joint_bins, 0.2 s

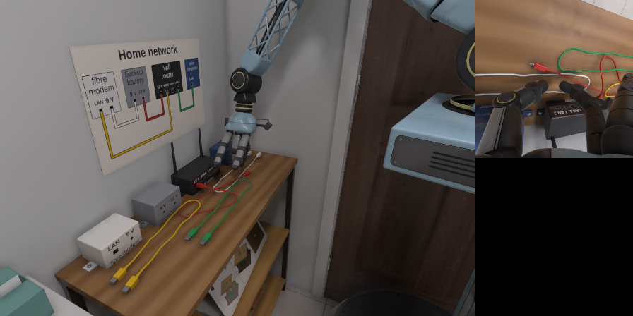R joints 13 51 20 108 -2 29 -111, 659 104 57, -10 25 -96, -38 88 27, 19, tips 0 -22 176, 30 122 159, 0 20 178, -30 125 156. Torso joints 553. Camera 54 731 483, 63 -65 -43, -72 -69 -2

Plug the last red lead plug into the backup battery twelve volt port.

127 132 127 127 127 125 128 31 128 128 128 128 128 128 128 128 128 128 128 128 128
